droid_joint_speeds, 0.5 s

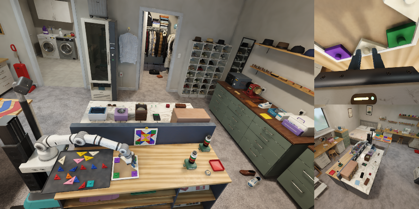R joints 15 63 39 0 51 -1, 877 -217 35, 44 -11 -89, 25 97 0, 26. Torso joints 359. Base. Camera 801 -1061 1255, 20 83 -53, 98 -16 13

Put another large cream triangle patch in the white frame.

[-0.02, -0.34, 0.45, -0.01, 0.00, -0.01, 0.76, 0.000, 0.000, 0.000, 0.000]
